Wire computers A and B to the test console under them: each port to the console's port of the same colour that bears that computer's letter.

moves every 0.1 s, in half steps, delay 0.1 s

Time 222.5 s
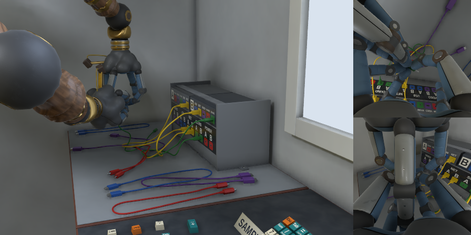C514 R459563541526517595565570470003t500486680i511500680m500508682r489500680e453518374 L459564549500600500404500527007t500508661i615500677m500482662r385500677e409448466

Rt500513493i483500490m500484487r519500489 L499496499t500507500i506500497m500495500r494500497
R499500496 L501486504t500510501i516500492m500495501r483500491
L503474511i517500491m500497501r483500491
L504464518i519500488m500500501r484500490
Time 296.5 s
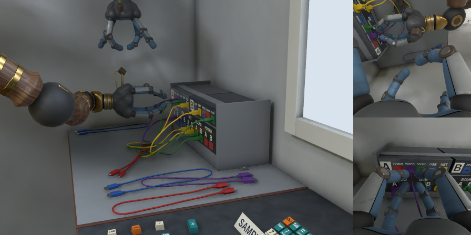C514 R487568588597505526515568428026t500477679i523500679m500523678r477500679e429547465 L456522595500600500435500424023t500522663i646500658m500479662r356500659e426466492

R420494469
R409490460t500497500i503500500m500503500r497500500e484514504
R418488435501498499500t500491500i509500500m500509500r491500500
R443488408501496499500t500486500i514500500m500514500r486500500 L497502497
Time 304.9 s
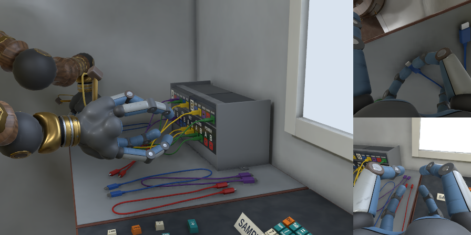C514 R495554442584509553532571437055t500463679i537500679m500537678r463500679e414491319 L417603596501600500431500573010t500514662i632500669m500485662r364500666e412528489

L500452497i493500504r505500504e521480522
L500436497i493500504e524474522
L499420499e525470523
L499412499i495500502r497500498e526466525
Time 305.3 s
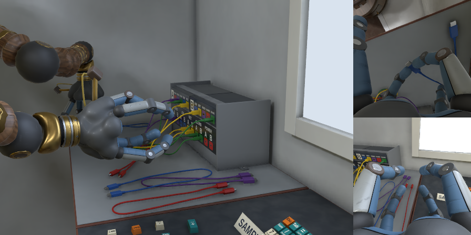C514 R495554442584509553532571437055t500463679i537500679m500537678r463500679e414491319 L417591596501600500431500573010t500514662i623500674m500485662r374500673e414523489

L500410497e528460526
L502410496500498500500i497500501e528458526
L502414496500496500500i496500502e528458529
L499444496e522472529
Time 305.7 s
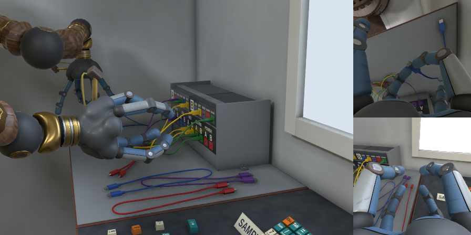C514 R495554442584509553532571437055t500463679i537500679m500537678r463500679e414491319 L417573596501600500431500572010t500514662i619500676m500485662r373500673e418514489

L500478497500498503500
hold
L500502497500500500500
hold
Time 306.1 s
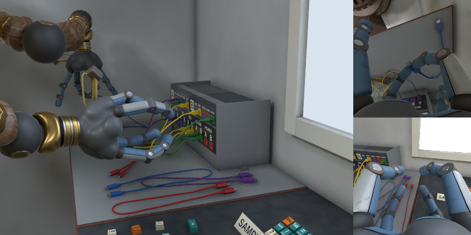C514 R495554442584509553532571437055t500463679i537500679m500537678r463500679e414491319 L417566595500600500429500571010t500514662i616500677m500485662r373500673e420511489

L499498496500498500500
L507484487500480500500
L517468478500456500500
L525472471500440500500
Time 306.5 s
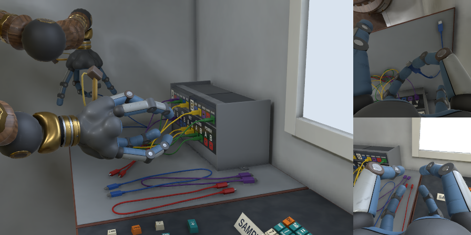C514 R495554443584509553532571437055t500463679i537500679m500537678r463500679e414491319 L418564594500600500422500563010t500514662i616500677m500485662r373500673e420509489

L528488468500434500500e506468494
L528496468500432500500e504470493
L528498468500432500500e503476494
L528498468500434500500e503480494
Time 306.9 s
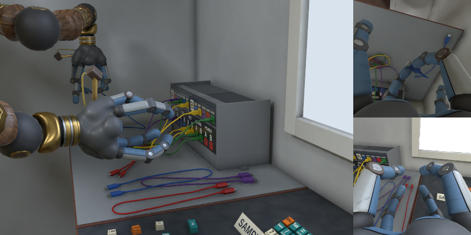C514 R495554442584509553532571437055t500463679i537500679m500537678r463500679e414491319 L424561588500600500402500517010t500514662i616500677m500485662r373500673e419502482

L528496468500434500500e503478494
L528496468500434500500e503480497
L528498468500432500500e503480497
L526498469500432500500e503482497
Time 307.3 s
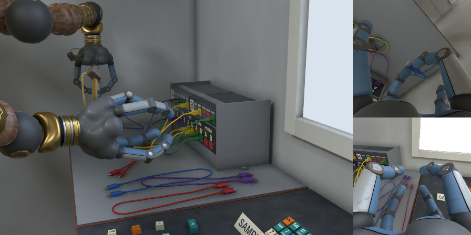C514 R495554442584509553532571437055t500463679i537500679m500537678r463500679e414491319 L431560581500600500406500467010t500514662i616500677m500485662r373500673e417497476

L526496469500432500500e504482502
L528498468500434500500e503484500
L528498468500434500500e503486500
R490502507500498500500 L528498468501432499500e501486499
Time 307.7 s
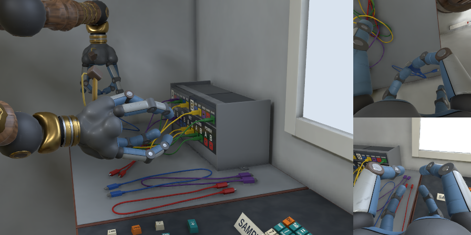C514 R495554442584509553532571437055t500463679i537500679m500537678r463500679e414491319 L437559575499600500434499425010t500514662i616500677m500485662r373500673e415494471

R478504518500494500500 L526498467500432497500e503482500
R462506536499488501500 L528496468499432499500e504484502
R449508551499482501500 L526496469500432500500e506484506
R436508567499478501500 L526498469500432500500e503486500
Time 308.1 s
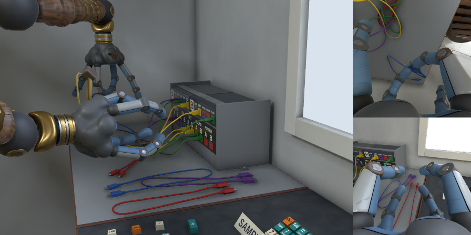C514 R491555447582510557535570438055t500463679i537500679m500537678r463500679e415491320 L442559569500600500474500403010t500514662i616500677m500485662r373500673e413490467

R425510578499474501500 L528498468500434500500e504488504
R419512583497472500500 L528496468500434500500e504490504
R418512585497472503500 L528498468500432500500e506488506
R419512583497472503500 L528498468501432499500e504488504
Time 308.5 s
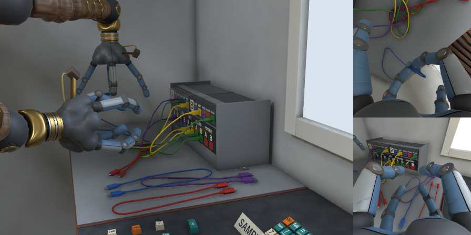C514 R475556465570511570545569444055t500463679i537500679m500537678r463500679e422494325 L448558563499600500525500403010t500514662i616500677m500485662r373500673e411487463

R420510585499472501500 L526496469501432499500e504488504
R419510586499470501500 L526496467499432499500e506488506
R418510585497470503500 L526498467499432499500e506490506
R419510583497472503500 L525500471500434500500e507490507
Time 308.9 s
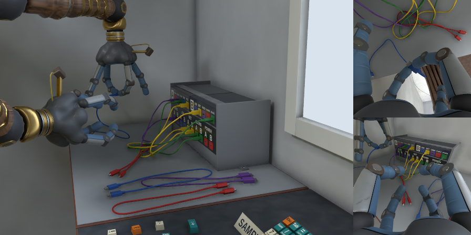C514 R454559487552514585556569454055t500463679i537500679m500537678r463500679e432498335 L455557556500600499575500433010t500514662i616500677m500485662r373500673e409485460

R419512583497472503500 L523504478500436500500e511498514
R428510575497474503500 L507520502500450500500e519506526
R439508564499478501500 L488538531500472500500
R454508547499484501500 L479540542500488500500
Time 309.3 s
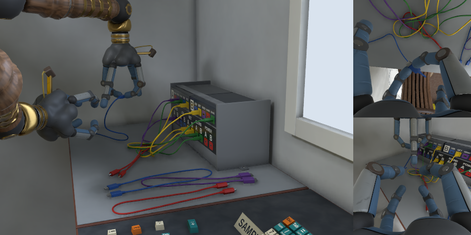C514 R437561505534517592563569464055t500463679i537500679m500537678r463500679e444503349 L458560554500600499595500469010t500514662i616500677m500485662r373500673e408484460

R467504532499488501500 L482528534
R483502514 L487516515
R494502500 L493506501501500499500
L499500496
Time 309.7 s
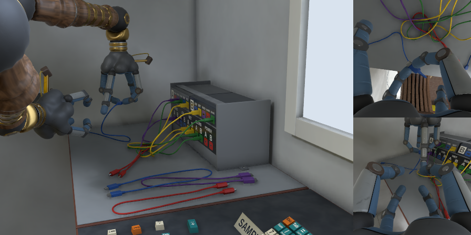C514 R431561512528518594565569468055t500463679i537500679m500537678r463500679e449505357 L455566561500600499596500472010t500514662i616500677m500485662r373500673e411488464

hold
hold
hold
R500502497 L499500499
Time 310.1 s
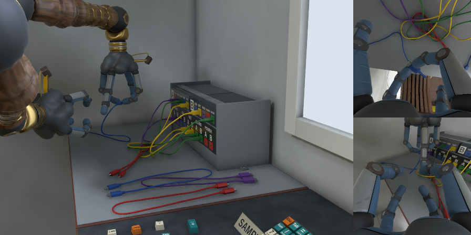C514 R431561512528518594565569468055t500463679i537500679m500537678r463500679e449505357 L455566561500600500596500473010t500514662i616500677m500485662r373500673e411488464

R500502497 L499500499
R500502497
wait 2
R511496500 Lt500487490m500521483
R525488503 Lt500489491m500518486
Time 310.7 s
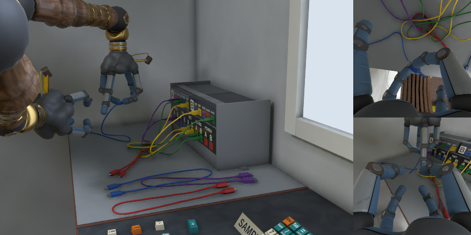C514 R431562512528518594565569468055t500463679i537500679m500537678r463500679e449505357 L455566561500600500596500472010t500514662i616500677m500485662r373500673e411488464

R542480509500498500500 Lt500491493m500516489
R552474520 Lt500492494m500514490
R551480548 Lm500513491
R544490580 Lt500493495m500512492
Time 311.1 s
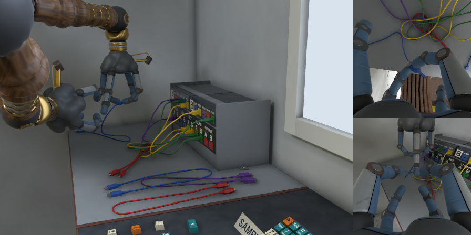C514 R440557515527518595565569469055t500463679i537500679m500537678r463500679e452499358 L455566561500600500596500472010t500514662i616500677m500485662r373500673e411488464

R541496613 Lm500511492
R537500628t500503500i497500500m500498500r503500500 Lt500494496m500511493
R525506604t500505500i495500500m500496500r505500500
R516512565t500505500i495500500 Lm500510493
